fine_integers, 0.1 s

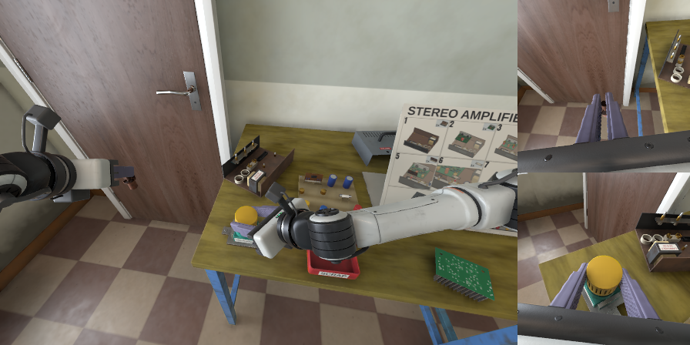R 452 -41 875, 63 44 -64, 57 -82 0, 55. L 559 228 989, 74 -12 -66, -16 -99 0, 9. Base. Head -11 43. Camera 151 -16 1317, 72 -14 -68, -19 -98 0
45237,-4086,87509,-25176,-7786,-11785,5503,55940,22797,98922,27904,-2247,12664,927,0,0,0,-1928,7519

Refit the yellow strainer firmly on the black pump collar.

45421,-4000,87257,-25347,-7878,-11606,4505,55941,22776,98964,27900,-2250,12670,0,-5,3,0,-1921,7517
